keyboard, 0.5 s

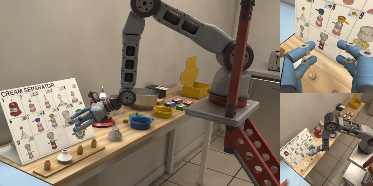R -235 497 1343, -84 54 -4, -4 0 100, 44, tips 18 -30 147, 18 30 147, -18 30 146, -18 -30 147. Base. Camera 624, 2 25 97, 100 -8 0

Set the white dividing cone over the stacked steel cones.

> d8 f24 s99 q9
